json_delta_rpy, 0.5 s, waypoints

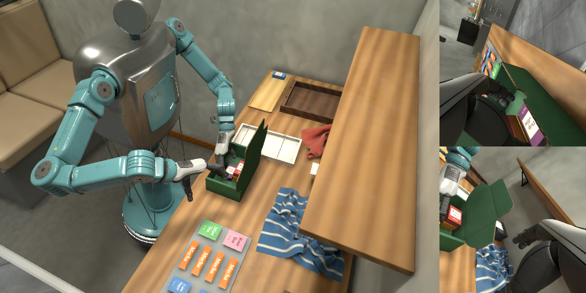R 506 -336 235, 39 12 -91, 54 77 33, 96, tips 15 -12 123, 21 106 124, 4 106 125. L 473 -81 55, 40 0 -92, -1 100 0, 81, tips 15 1 124, 21 -94 125, 4 -95 125. Base. Camera 775 -828 965, -29 64 -71, 91 42 0

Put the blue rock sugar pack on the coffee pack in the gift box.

{"right": {"position": {"x": -0.1, "y": 0.0, "z": 0.0}, "thumb": {"thumb_x": 0.0, "thumb_y": 0.1, "thumb_z": 0.0}}, "left": {"position": {"x": -3.1, "y": 89.0, "z": 61.7}, "rotation": {"roll": 0.1, "pitch": 0.1, "yaw": 0.0}, "grip": 0.85, "thumb": {"thumb_x": 0.1, "thumb_y": 0.1, "thumb_z": 0.0}, "index": {"index_x": -0.1, "index_y": 0.5, "index_z": 0.0}, "middle": {"middle_x": 0.1, "middle_y": 0.2, "middle_z": 0.0}}, "base": {"forward": 0.2, "left": -0.5, "turn_left": 0.0}}
